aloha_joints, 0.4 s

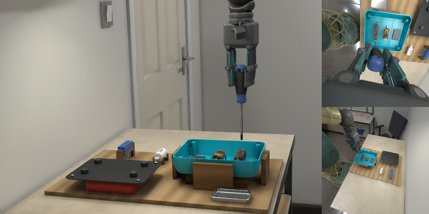R joints 161 17 43 117 -28 -62 156, 538 -7 1122, 0 0 -100, 97 -23 0, 31. Torso joints 527. Base. Camera 394 1362 1339, 25 -95 -20, -97 -25 -4
[2.816, 0.295, 0.742, 2.046, -0.491, -1.089, 2.721, 0.28, 0.527, 0.000, 0.000, 0.000]

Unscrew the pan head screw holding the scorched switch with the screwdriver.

[2.810, 0.281, 0.733, 2.069, -0.495, -1.050, 2.728, 0.00, 0.527, 0.000, 0.000, 0.000]
